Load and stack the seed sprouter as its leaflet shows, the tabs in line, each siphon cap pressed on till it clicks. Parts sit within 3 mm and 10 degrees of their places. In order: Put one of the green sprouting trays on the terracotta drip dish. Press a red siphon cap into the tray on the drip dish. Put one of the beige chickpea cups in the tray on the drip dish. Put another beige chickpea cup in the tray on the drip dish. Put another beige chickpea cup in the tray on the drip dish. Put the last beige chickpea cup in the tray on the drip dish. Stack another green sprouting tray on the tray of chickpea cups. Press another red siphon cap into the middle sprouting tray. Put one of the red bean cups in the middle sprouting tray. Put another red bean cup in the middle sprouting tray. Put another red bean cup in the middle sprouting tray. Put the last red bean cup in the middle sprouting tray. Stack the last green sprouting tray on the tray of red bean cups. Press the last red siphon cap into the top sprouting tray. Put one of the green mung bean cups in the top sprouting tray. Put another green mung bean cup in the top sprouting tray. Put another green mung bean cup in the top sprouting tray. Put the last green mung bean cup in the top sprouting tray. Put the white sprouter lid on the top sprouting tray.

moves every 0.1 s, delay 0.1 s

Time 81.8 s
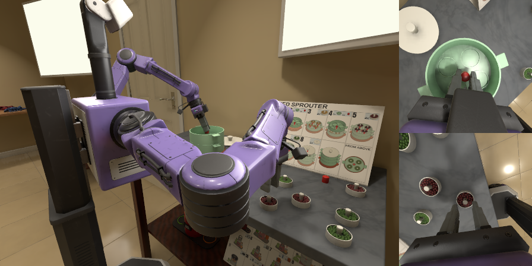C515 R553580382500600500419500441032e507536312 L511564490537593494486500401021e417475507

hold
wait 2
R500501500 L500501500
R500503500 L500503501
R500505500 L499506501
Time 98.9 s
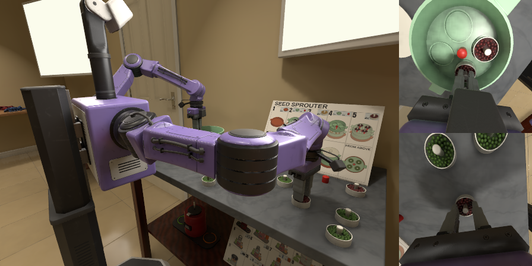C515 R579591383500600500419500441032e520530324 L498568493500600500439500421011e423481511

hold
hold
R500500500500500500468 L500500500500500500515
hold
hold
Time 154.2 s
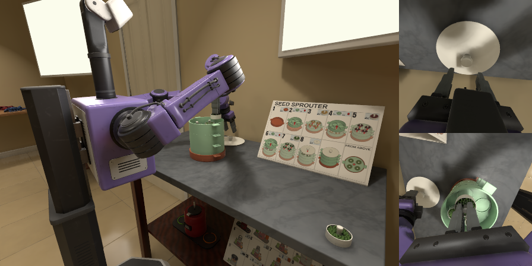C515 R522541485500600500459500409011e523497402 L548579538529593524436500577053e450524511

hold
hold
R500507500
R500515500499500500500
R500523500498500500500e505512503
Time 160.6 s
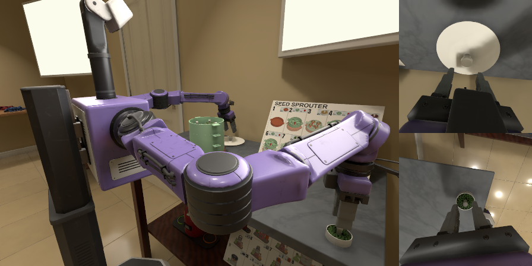C515 R584585349500600500459500409031e508536313 L548579538529593524436500577053e450524511

R500517500
R499510500
hold
R500502500
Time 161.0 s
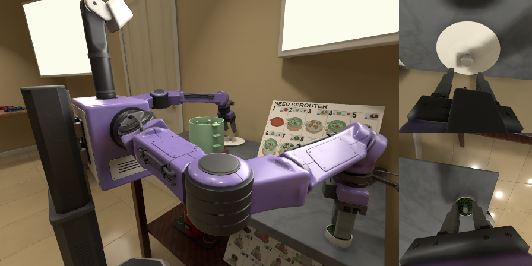C515 R584590349500600500459500409031e508537313 L548579538529593524436500577053e450524511

hold
R500500500
hold
R500499500500500500469
hold
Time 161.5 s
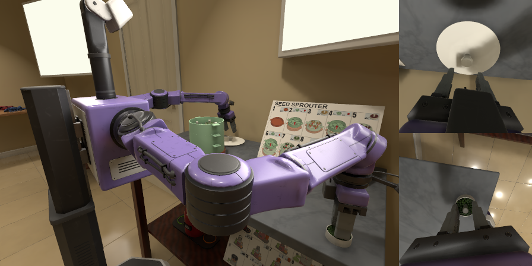C515 R584591349500600500459500409031e508537313 L548579538529593524436500577053e450524511

R500500500
hold
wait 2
R499496502
R497488505
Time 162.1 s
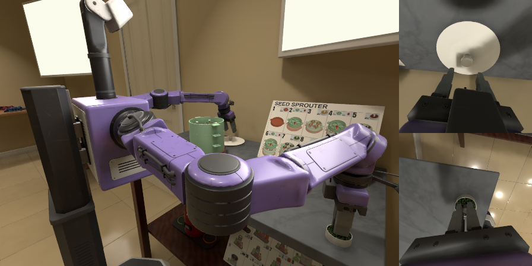C515 R584590349500600500459500409011e508537313 L548579538529593524436500577053e450524511

R491478514
R483471527
R476467539
R470467547
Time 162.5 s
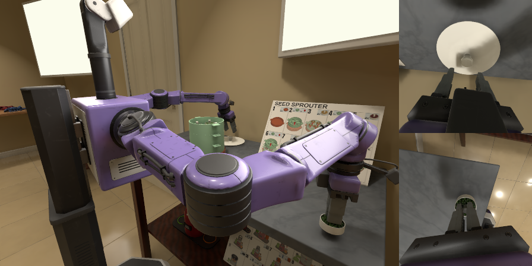C515 R581584354500600500459500409011e508537313 L548579538529593524436500577053e450524511

R468468552
R466470554
R466471555
R465473556
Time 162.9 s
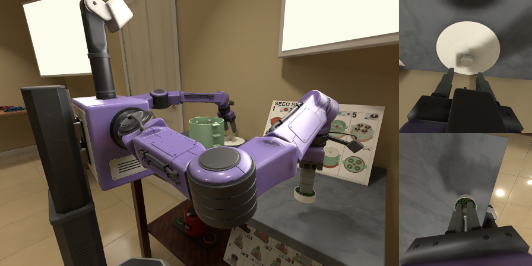C515 R571573371501600500459500409011e510535314 L548579538529593524436500577053e450524511

R465473557
R464474557
R464474557
R464474556
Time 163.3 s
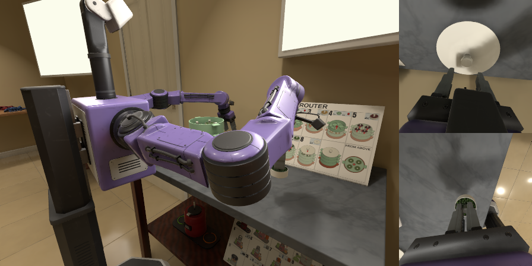C515 R560565389500600500459500409011e516530319 L548579538529593524436500577053e450524511

R464475557
R464475557
R464476557
R464476557
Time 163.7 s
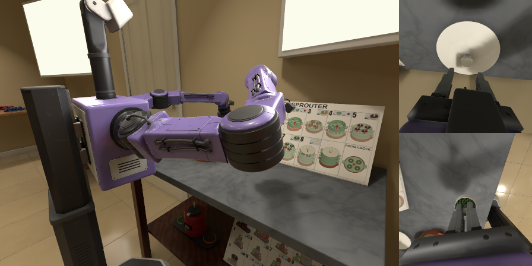C515 R548557408500600500459500409011e523522328 L548579538529593524436500577053e450524511

R464476557e517469545
R464476558e515470548
R464477558
R464478558
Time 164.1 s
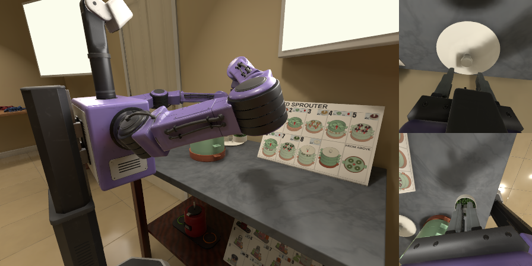C515 R537549426500600499459499409011e529512342 L548579538529593524436500577053e450524511

R464479558
R463480559e499472557
R463481559e496475558
R462483560e492478560
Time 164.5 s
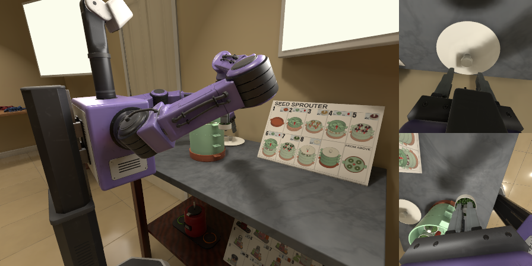C515 R526542445500600499459499409011e531501360 L548579538529593524436500577053e450524511

R463485560e488480560
R462488560e484484560
R464494557e483489557
R468502551e484495551
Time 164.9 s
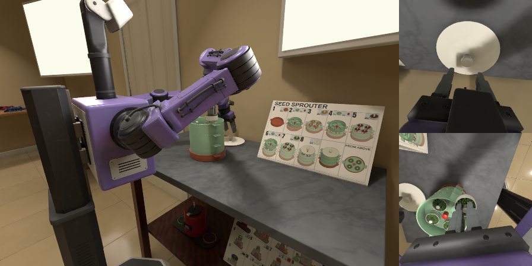C515 R514537464500600499459499409011e528494380 L548579538529593524436500577053e450524511

R475510540
R484515527
R491514515
hold
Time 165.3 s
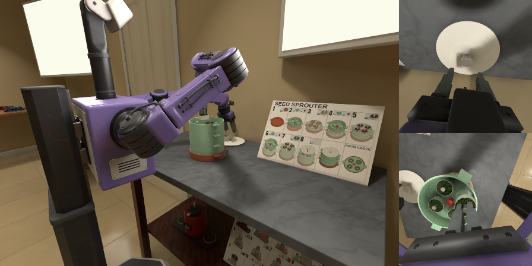C515 R506540477500600499459499409011e523493395 L548579538529593524436500577053e450524511

R499504502
hold
hold
hold
R500507500 L500507500
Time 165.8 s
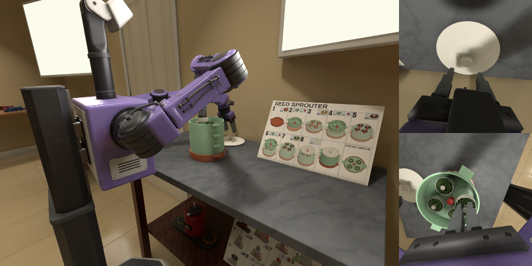C515 R505542478500600500459500409011e523494396 L548579538529593524436500577053e450524511

R500514500 L500516500
R500523500 L499526500
R501527500e508514501 L500531500
R501526500 L500529500
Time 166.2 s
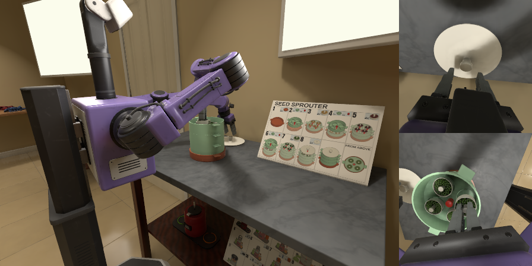C515 R505547478500600500459500409011e524496396 L548584538529593524436500577053e450526511

R500522500 L500523500
R499515500
R499511500 L499506500
R499507500
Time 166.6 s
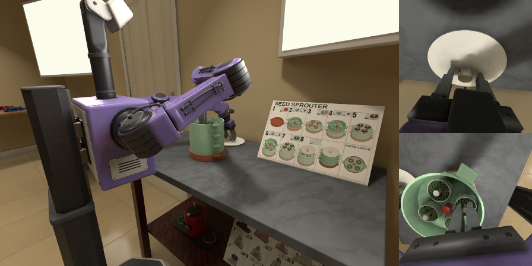C515 R506554478500600500459500409011e526500397 L548591538529593524436500577053e450529511

R500505500
R500503500 L500500500
hold
hold
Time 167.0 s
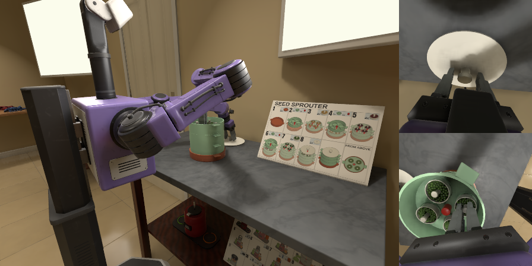C515 R506555478500600500459500409011e527500397 L548592538529593524436500577053e450530511

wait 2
R500500500500500500515 L500500500500500500460
L500500500500500500460
L500500500500500500464
hold
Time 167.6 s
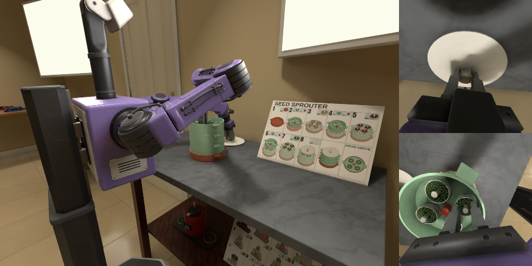C515 R506556478500600500459500409026e527500397 L548592538529593524436500577031e450530511

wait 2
R500496500 L500495500
R499488500 L500486500
R498478494 L500471499
R495468484e497485485 L499455498e496481503
R490469469e501485473 L497442496e495475503
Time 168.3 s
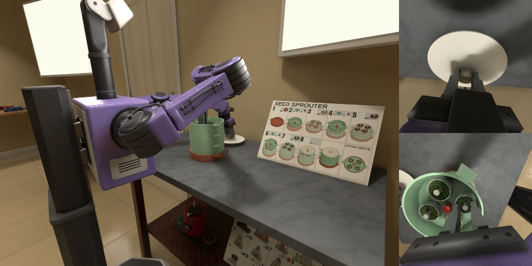C515 R505551477500600500459500409026e526499396 L548587538529593524436500577031e450528511

R486476455e504487461 L496435494500499500500e494472502
R484489444e507491453 L494433491500498500500
R482500439e507496449 L492432488
R482514441499500500514e508503451 L489433484500497500500
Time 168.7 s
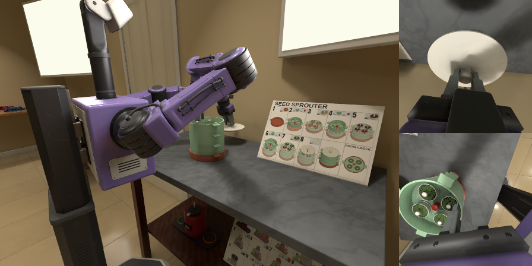C515 R501544463500600501459501409026e527494385 L547566536528593524435500576031e448519512

R484528447e509511458 L486436479500497500500
R487542456e511519468 L482440472500496500500
R490552467e513525479 L477447465500495500500
R493556478 L473456458500494501500
